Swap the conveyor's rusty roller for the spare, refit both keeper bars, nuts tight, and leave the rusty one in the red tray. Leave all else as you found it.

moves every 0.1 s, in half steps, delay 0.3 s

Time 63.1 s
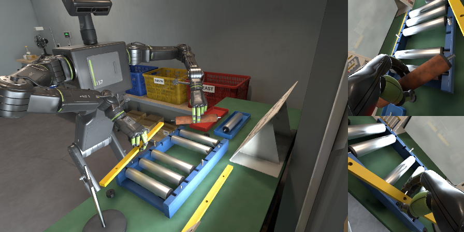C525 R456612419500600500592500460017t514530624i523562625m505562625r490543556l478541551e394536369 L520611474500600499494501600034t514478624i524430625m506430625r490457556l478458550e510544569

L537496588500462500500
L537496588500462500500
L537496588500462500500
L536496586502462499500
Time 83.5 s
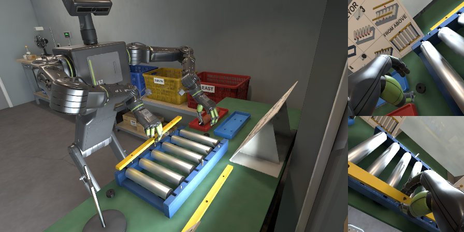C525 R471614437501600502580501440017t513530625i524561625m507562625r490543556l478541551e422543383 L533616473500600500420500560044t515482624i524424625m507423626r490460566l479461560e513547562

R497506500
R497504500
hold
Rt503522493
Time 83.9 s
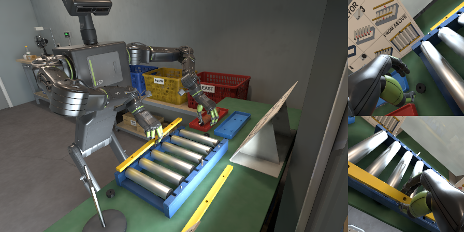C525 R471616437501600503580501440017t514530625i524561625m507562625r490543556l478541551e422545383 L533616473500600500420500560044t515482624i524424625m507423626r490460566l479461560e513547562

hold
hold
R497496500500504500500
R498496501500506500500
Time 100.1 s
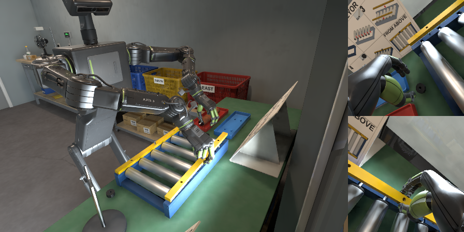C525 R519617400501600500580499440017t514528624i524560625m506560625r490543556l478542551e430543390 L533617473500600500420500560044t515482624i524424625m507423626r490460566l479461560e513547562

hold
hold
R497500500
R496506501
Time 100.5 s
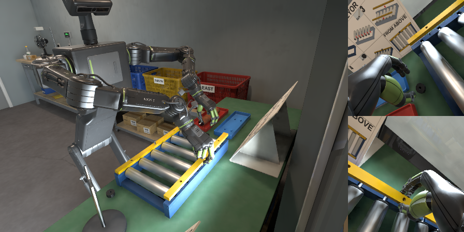C525 R519617400501600500578499438017t514528624i524560625m506560625r490543556l478542551e430543390 L533617473500600500420500560044t515482624i524424625m507423626r490460566l479461560e513547562

R496510501
R497508500
R497506500
R497504500
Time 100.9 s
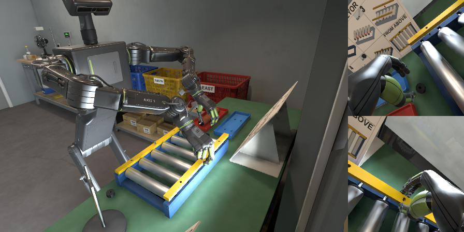C525 R519617400501600500578499438017t514528624i524560625m506560625r490543556l478542551e430544390 L533617473500600500420500560044t515482624i524424625m507423626r490460566l479461560e513547562

R497504500
R497504500
R496504501
R496504501
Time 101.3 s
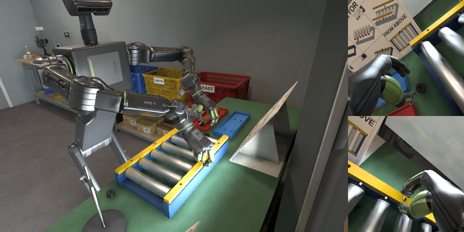C525 R519620400501600500578499438017t514528624i524560625m506560625r490543556l478542551e430545391 L533617473500600500420500560044t515482624i524424625m507423626r490460566l479461560e513547562

hold
hold
R497498500t502517495i498492497m500493497
Rt501506499i499497499m500497499
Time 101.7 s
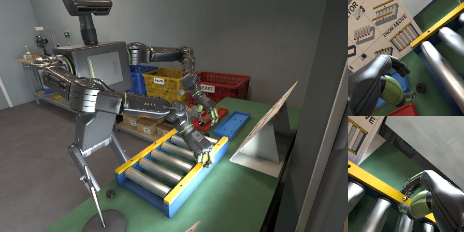C525 R519622400501600500578499438017t514528624i524560625m506560625r490543556l478542551e430547391 L533617473500600500420500560044t515482624i524424625m507423626r490460566l479461560e513547562

Rt500499500i500501500m500501500
Rt500497500i501503500m500503500
Rt500496500i500505500m500505500
Rt500492500i500512500m500512500r500498504l500498504
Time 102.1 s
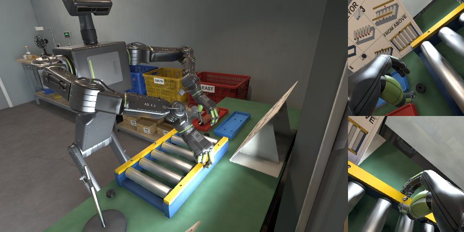C525 R519622400501600500578499438017t514528624i523560625m506560625r490543556l478542551e430547391 L533617473500600500420500560044t515482624i524424625m507423626r490460566l479461560e513547562

Rt501495500i500510500m500509500r500499503l500499503
Rt501498500i500506500r500498506l501498505
R497498500l500500503
Rt500501500r500500504l500500503
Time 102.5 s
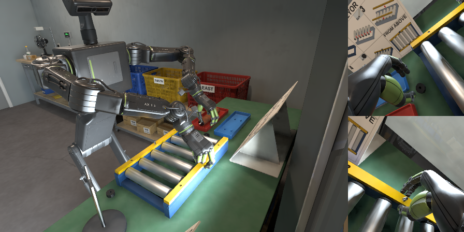C525 R519622400501600500578499438029t514523624i524567625m506567625r490543557l478541552e430547391 L533617473500600500420500560044t515482624i524424625m507423626r490460566l479461560e513547562

R497494500r500500502l500500502 L497500500
R497478500r500500502 L497516500
R494458499r500500502l501500501e498470494 L497532502
R479444496r500500502l501500501 L497536502
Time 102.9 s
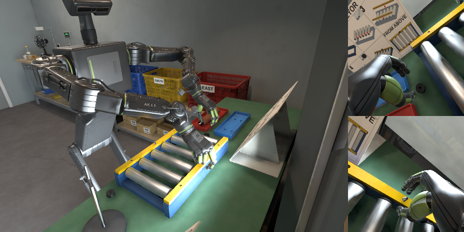C525 R519622400501600500578499438037t515521624i524572625m506572625r490541563l478540557e430547391 L533617473500600500420500560044t515482624i524424625m507423626r490460566l479461560e513547562

R457442490t500496500i500504500m500504500 L497530502
R428460485r500499501l500499501 L497516500
R406480479t500497500
R395494475e424482447
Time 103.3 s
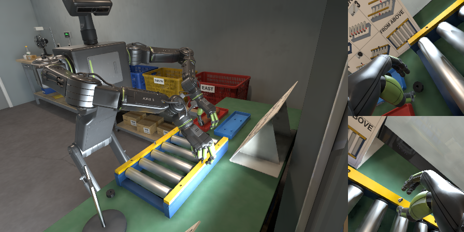C525 R518615400501600500578499438036t515521624i524573625m506572625r490541565l479540558e429541389 L533622473500600500420500560044t515482624i524424625m507423626r490460566l479461560e513549561

R395498475
R395500477
R395500477 L498498501
R395500477e410496468
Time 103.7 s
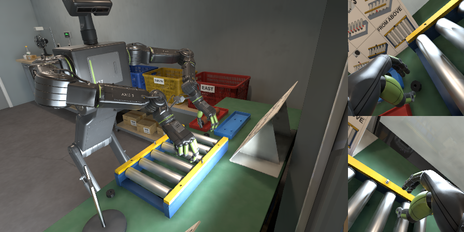C525 R500609396501600500578499438044t515518624i524576625m506576625r490540566l479539559e414536378 L533625473500600500420500560044t515482624i524424625m507423626r490460566l479461560e513551561

R395498477501498502500e404492473 Le502496493
R395498477e401492480
R395498477
R395502477
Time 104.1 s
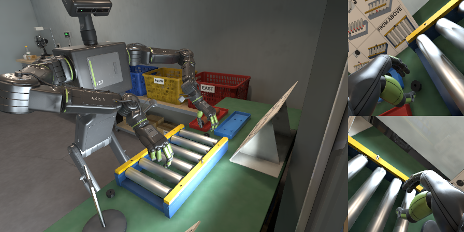C525 R478609391501600500578499438044t515517624i524576625m506576625r490540566l478539559e395535369 L533625473500600500420500560044t515482624i524424625m507423626r490460566l479461560e513551561

R396500476
R400500478
R410506481
R429524486
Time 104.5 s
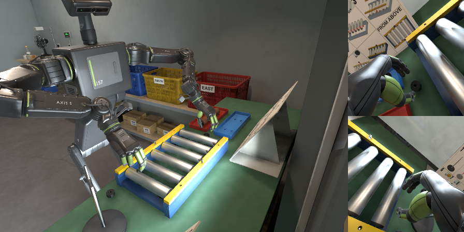C525 R455609386501600500579499438044t515517624i524576625m506576625r490540566l478539559e372534366 L533625473500600500420500560044t515482624i524424625m507423626r490460566l479461560e513550561

R450542490
R474552495
R490552497
R498544501
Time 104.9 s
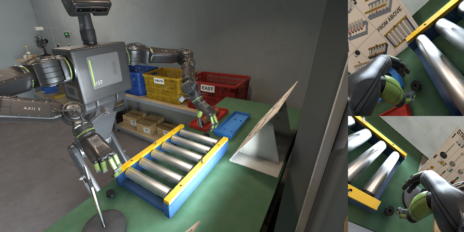C525 R436612382501600500579499438044t515517624i524576625m506576625r490540566l478539559e349537370 L533625473500600500420500560044t515482624i524424625m507423626r490460566l479461560e513550561

R498532501
R497516502
R498504501
hold
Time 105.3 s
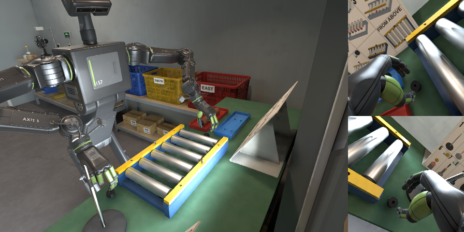C525 R433622381500600500579500438044t515517624i524576625m506576625r490540566l478539559e349541370 L533625473500600500420500560044t515482624i524424625m507423626r490460566l479461560e513550561

hold
hold
hold
L500498503
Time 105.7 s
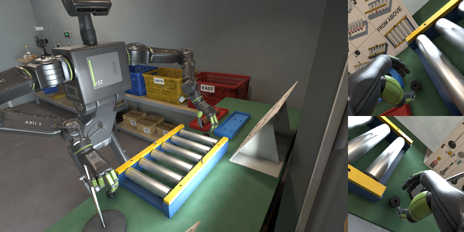C525 R433625381500600500579500438044t515517624i524576625m506576625r490540566l478539559e350542370 L533625473500600500420500560044t515482624i524424625m507423626r490460566l479461560e513550561

R500498503
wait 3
R498514504 L500516503
R498530507498500501500 L501532504
R499536506 L500538503
R500532503 L500534503
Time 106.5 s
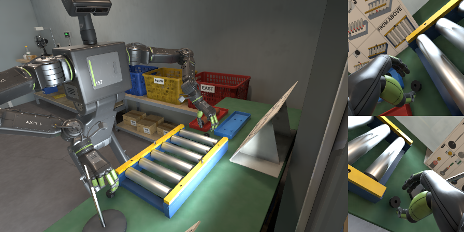C525 R433625381500600500579500438044t515517624i524576625m506576625r490540566l478539559e350542370 L533625473500600500420500560044t515482624i524424625m507423626r490460566l479461560e513550561

R498526501 L500528503
R497518502 L498518501
R497508502 L498508501
R498502501 L498502501
